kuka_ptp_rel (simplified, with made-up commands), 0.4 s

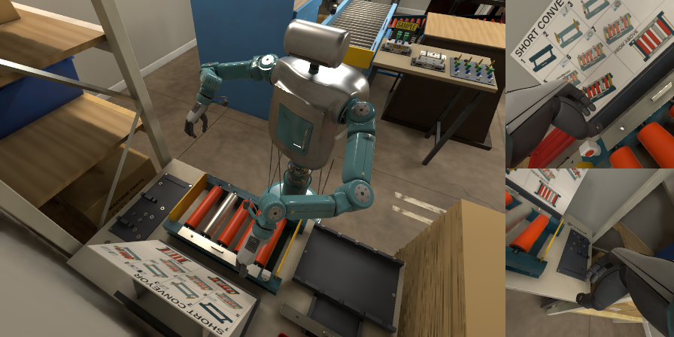R joints 72 57 -53 127 55 -93 58, 479 -243 235, -1 0 -100, 100 -1 -1, 34, tips 15 23 124, 21 71 125, 4 72 125. L joints 71 38 -56 77 36 -75 51, 661 311 156, 4 2 -100, -94 -32 -5, 26, tips 15 -26 125, 21 -67 126, 4 -67 125. Torso joints 307. Base. Camera 831 527 941, -43 -49 -76, -76 65 1

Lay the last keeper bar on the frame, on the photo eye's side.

R: GRIP(34.1)
L: PTP_REL {A1 -2.50, A2 11.37, A3 2.47, A4 1.68, A5 7.26, A6 5.03, A7 -6.57}
L: GRIP(26.4)
